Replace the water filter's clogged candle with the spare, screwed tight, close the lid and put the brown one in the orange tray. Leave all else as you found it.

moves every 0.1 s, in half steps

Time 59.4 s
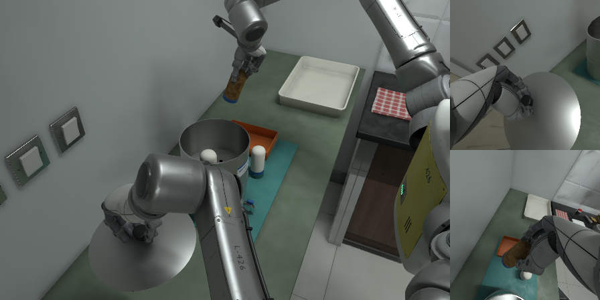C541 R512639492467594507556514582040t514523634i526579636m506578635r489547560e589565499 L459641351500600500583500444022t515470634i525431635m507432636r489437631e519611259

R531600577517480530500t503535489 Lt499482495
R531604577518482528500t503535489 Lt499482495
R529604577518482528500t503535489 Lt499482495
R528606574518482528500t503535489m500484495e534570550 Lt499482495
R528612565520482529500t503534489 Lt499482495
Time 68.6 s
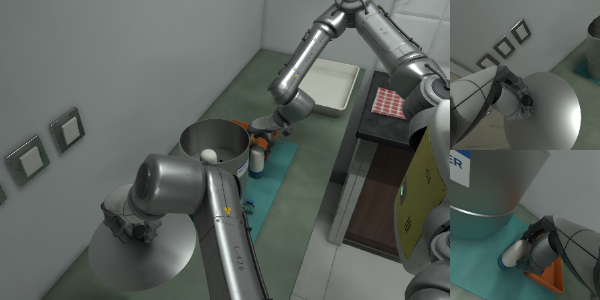C541 R529702480500600499409500542039t514524634i526580635m507578634r489545562e596592517 L459641351500600500583500444022t515470634i525432635m507432636r489437631e519612259

R501430498502520501500t503535488 Lt498482495
R503404499502538501500t503537487i497479495r500501499 Lt498482495
R503386499500550500500t503537487r499501499 Lt498482495
R503378499500556500500t503537487e502444475 Lt498482495
R501376498501558498500t503537487e494442469 Lt498482495
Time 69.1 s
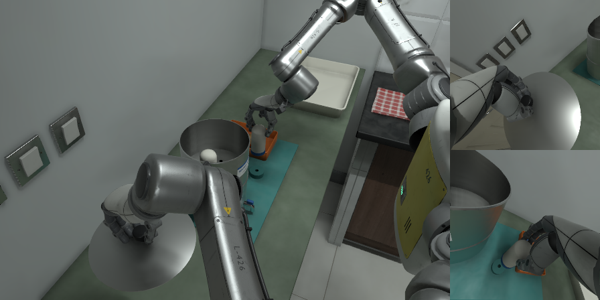C541 R529677480499600499428500570039t514524634i526580635m507578634r489546560e601581514 L459641351500600500583500444022t515470634i525432635m507432636r489437631e519611259

R501382498501556498500t503537487e492448470 Lt498482495
R502396496501554498500t503537487e487456470 Lt498482495
R501412498501552498500t503537487e478462471 Lt498482495m500507497
R503424499501554498500t503537487e470466469 Lt498482495
R503426499501558498500t503537487e468468468 Lt498482495
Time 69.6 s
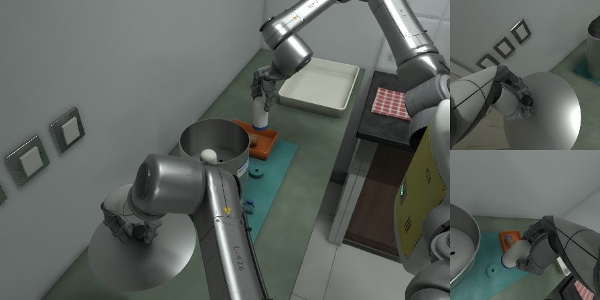C541 R529652480499600500470500595039t514524634i526580635m507578634r488546560e599570507 L459641351500600500583500444022t515470634i525432635m507432636r489437631e519611259

R503428499501560498500t503537487e467470466 Lt498482495
R503430499501560498500t503537487e469474466 Lt498482495
R499432497500560500500t503537487e466476467 Lt498481495
R496436494500560500500t503537487e463480466 Lt498481495
R489446491501558498500t503537487e453478457 Lt498481495
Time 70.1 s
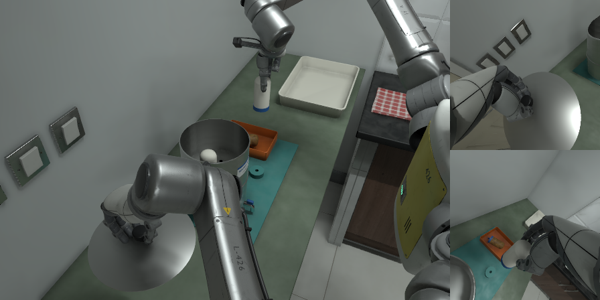C541 R528635479499600499524501597039t514524634i526580635m507578634r488546560e593563499 L459641351500600500583500444022t515470634i525432635m507432636r489437631e519611259

R481458485501558498500t503537487e449472447 Lt498481495
R470468478500560500500t503537487e439480444 Lt498481495
R462478472502560501500t503537487e432498450 Lt498481495
R455490469500558500500t503537487e425514453 Lt498481494m500506497
R448500464500558500500t503537487 Lt498481494
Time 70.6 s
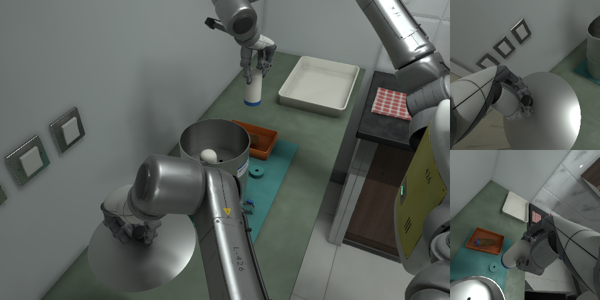C541 R519628473500600500570500571039t514524634i526580635m507578634r488546560e578560486 L459641351500600500583500444022t515470634i525432635m507432635r489437631e519611259

R445504462500558500500t503537487 Lt498481494
R445504460499558502500t503537487e424532450 Lt498482495
R445504460499558502500t503537487e431524443 Lt498482495
R447504461499556502500t502537487e435520434 Lt498482495
R454508466499548502500t502537487e445522442 Lt498482495
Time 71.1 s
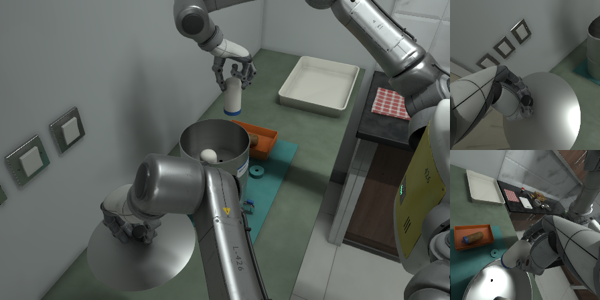C541 R504629462501600500597499525039t514524634i526580635m507578634r488546560e560565472 L459641351500600500583500444022t515470634i525432635m507432635r489437631e519611258

R466514474501538503500t502537487e457528459 Lt498482495
R481520485501526503500t502537487 Lt498482495
R492522494499514502500t502537487 Lt498482495
R498524499t502537487 Lt498481495
R504526502t502537487 Lt498481495
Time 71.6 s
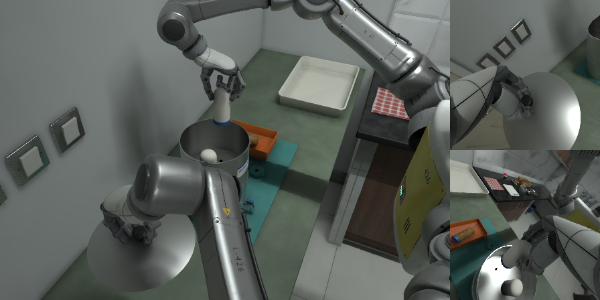C541 R497634458501600500600499504039t514524634i526580635m507578634r488546560e554570467 L459641351500600500583500444022t515470634i525432635m507432635r489437631e519611259

R504524502499500502500t502537487 Lt498481495
R504522502t502537487m499485496 Lt498481494
R504516500t502537487 Lt498481494
Rt502537487 Lt498481494
Rt502537487m500485495 Lt498482494
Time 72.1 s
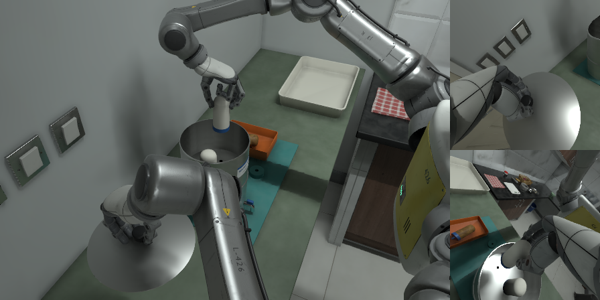C541 R497640458500600500600500504039t514524634i526580635m506578635r488546560e553572468 L459641351500600500583500444022t515470634i525432635m507432635r489437631e519611258

R505498502t502537487 Lt498482494m499506498
Rt502537487 Lt498482494
Rt502537487 Lt498481495
Rt502537487 Lt498482495m500506498
Rt502537487 Lt498482495
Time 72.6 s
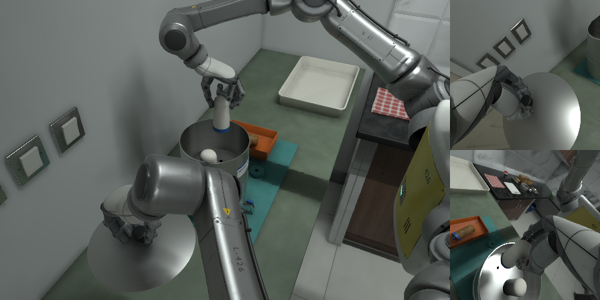C541 R497640458500600500600500504039t514524634i526580635m507578635r488546560e553572468 L459641351500600500583500444022t515470634i525432635m506432635r489437631e519611258

Rt502537487 Lt498481495
R505498502t502537487 Lt498481495
Rt502537487 Lt498481495
Rt502537487 Lt498481495
Rt501537487 Lt498481494
Rt501537487 Lt497481494
R504508502t501537487 Lt497481494
R503536497t501537487 Lt497482494
R502562495t501537487 Lt497482494
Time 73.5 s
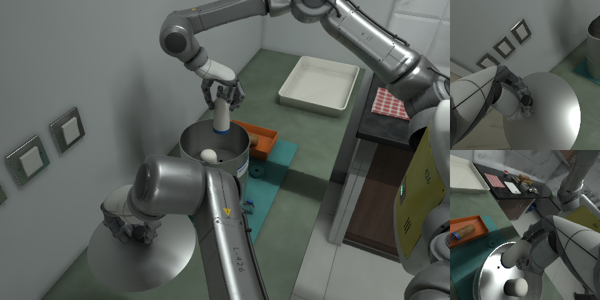C541 R498643458500600500600500504039t514524634i526580635m507578635r488546560e553574469 L459641351500600500583500444022t515470634i525432635m506432635r489437631e519611258

R502574495t501537487 Lt497482494
R502572496t501537487e477554516 Lt497482495
R503566499t501537487 Lt497482495
R504558502t501537487 Lt497482495
R504546500t501537487 Lt497481495
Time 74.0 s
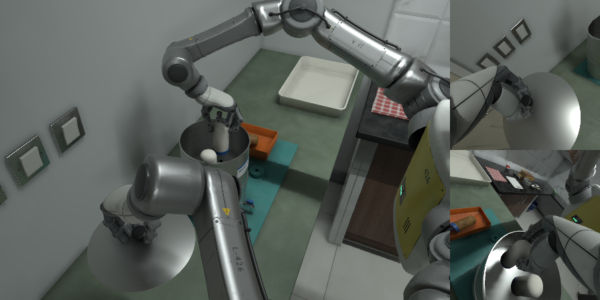C541 R497662457500600500600500504039t514524634i526580635m507578635r488546560e549584472 L459641351500600500583500444022t515470634i525432635m506432635r489437631e519611258

R504532500t501537487 Lt497481495
R504514500t501537487 Lt497481494
R504502502t501537487 Lt497481494
Rt501537487 Lt497481494
Rt501537487 Lt497482494
R505498502t501537487 Lt497482494
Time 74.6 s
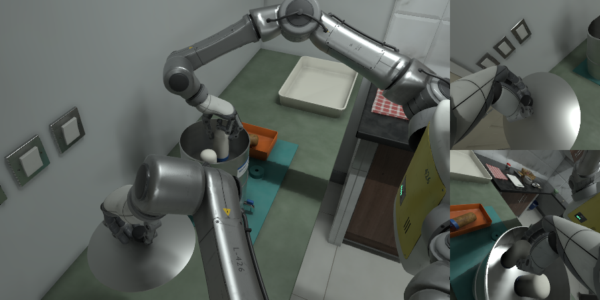C541 R497667456500600500600500504039t514524634i526580635m507578635r488546560e548586473 L459641351500600500583500444022t515470634i525432635m506432635r489437631e519611258

R505504502t501537487 Lt497482494
R504508502t501536487 Lt497481495m500505498
R504508502t501536487 Lt497482495
R503508503t501536487 Lt497482495
R505508504t500536487 Lt497481495
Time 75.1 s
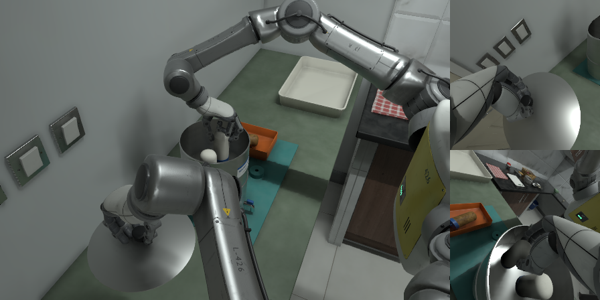C541 R497669457500600500600500504039t514524634i526580635m507578635r488546560e547587473 L459641351500600500583500444022t515470634i525432635m506432635r489437631e519611258

R504506506t500536487 Lt497481494
Rt500536487 Lt497481494
R505500504t500537487 Lt497482494
Rt500538487 Lt496482495
Rt500538487 Lt496482495
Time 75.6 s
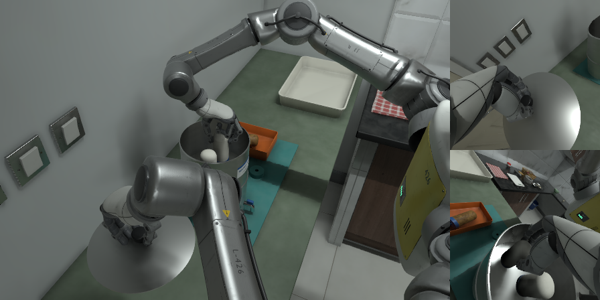C541 R497670456500600500600500504039t514523634i525579635m506577634r488546560e547588473 L459641350500600500583500444022t515470634i525432635m506432635r489437631e519611258

R506498507500510500500t500538487 Lt496482495
R506500507499546502500t500537487i498480495 Lt496481494
R506500507501582503500t500537487e515534550 Lt496481494
R506500507499600502500t500537487i498481495m500487496e527530562 Lt496481494
R507500508499604502500t500537487e538526572 Lt496482495
